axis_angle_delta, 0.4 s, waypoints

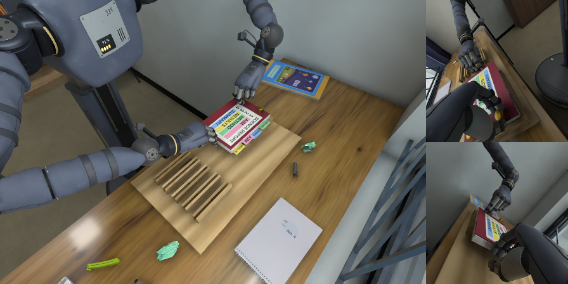R 444 -28 46, 20 46 -87, 34 80 50, 8, tips 15 35 124, 21 58 125, 4 58 125, -12 59 122, -28 61 109. L 473 192 69, 0 0 -100, 20 98 0, 13, tips 15 -32 124, 24 -60 125, 6 -59 124, -10 -43 56, -22 -42 51. Camera 714 -414 630, -33 53 -78, 87 50 -3

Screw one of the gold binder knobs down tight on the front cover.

right position: 0.0 0.0 0.0; rotation: 0.09 0.81 0.58 0.1; gripper: 0.8; thumb: 0.0 0.0 0.0; index: 0.0 0.0 0.0; middle: 0.0 0.1 0.0; little: 0.0 0.0 0.0
left position: 0.0 0.0 0.1; rotation: 0.00 0.00 -1.00 51.1; gripper: 0.0; thumb: -0.2 -1.5 -0.5; index: -0.2 0.8 -0.2; middle: 0.0 0.4 -0.2; ring: 0.0 0.0 0.0; little: 0.1 0.1 0.0
